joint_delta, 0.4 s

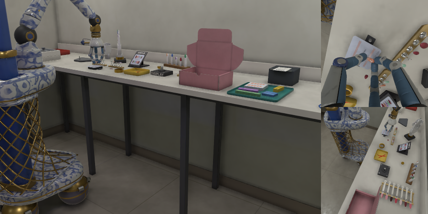R joints 29 27 -4 110 3 43 -11, 424 -233 845, 0 0 -100, 91 -41 0, 14, tips 0 -29 147, 7 4 147, -7 4 147. Torso joints 469. Base. Camera -1387 -1100 1153, 92 23 -30, 24 -97 -1

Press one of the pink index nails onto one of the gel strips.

R501499500504501498498497t500501499i500500499m501499500 B500500500
